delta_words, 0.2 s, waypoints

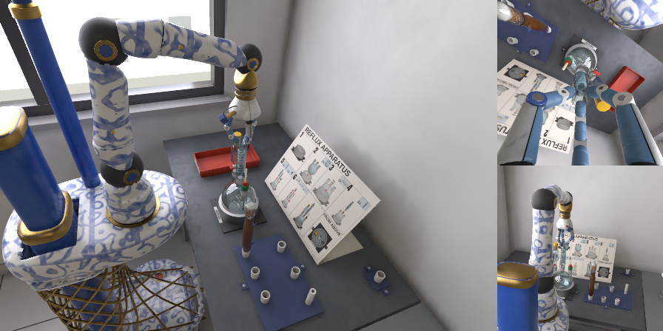R 18 542 745, 0 100 -1, -36 1 93, 20, tips 0 -17 146, 16 11 146, -14 9 146. Camera 881, 4 65 75, 100 -7 0

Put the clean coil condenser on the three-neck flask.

R right 0 open 6t500497500i503502500m497501500
